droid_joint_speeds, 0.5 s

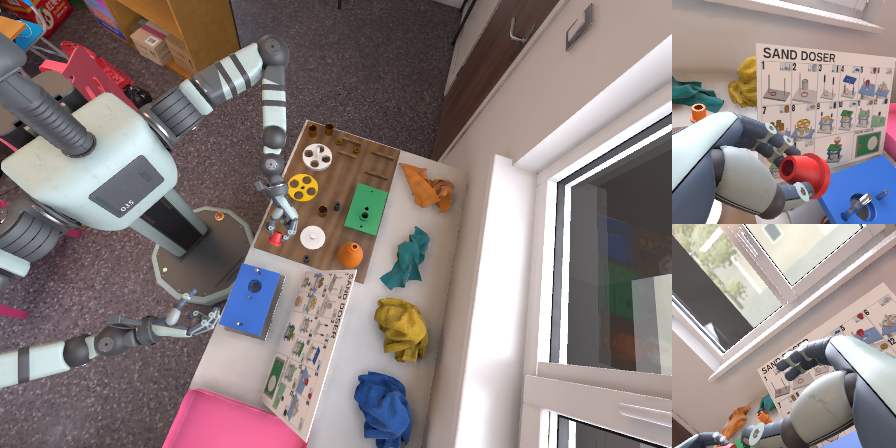R joints 114 66 31 131 -36 1 -15, 441 -91 1074, -1 100 1, 100 1 0, 58, tips 13 4 105, 20 75 106, 5 75 105, -8 34 56. L joints 137 75 22 138 7 21 -9, 440 161 981, 17 -84 -51, -94 -30 17, 20, tips 12 -22 104, 21 -55 105, 5 -54 105, -8 -36 47. Torso joints 729. Base. Camera 677 -5 1829, -14 33 -93, 79 60 10

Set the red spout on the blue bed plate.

[0.01, 0.00, 0.00, 0.00, 0.01, 0.00, 0.01, 0.28, 0.000, 0.000, 0.000, 0.000, 0.000, 0.000, 0.000, 0.000, 0.000, 0.000, 0.000, 0.000, -0.60, -0.42, 0.33, -0.06, -0.96, -0.08, -0.10, 0.94, 0.000, 0.000, 0.000, 0.000, 0.000, 0.000, 0.000, 0.000, 0.000, 0.000, 0.000, 0.000, 0.000, 0.000, 0.000, 0.000]
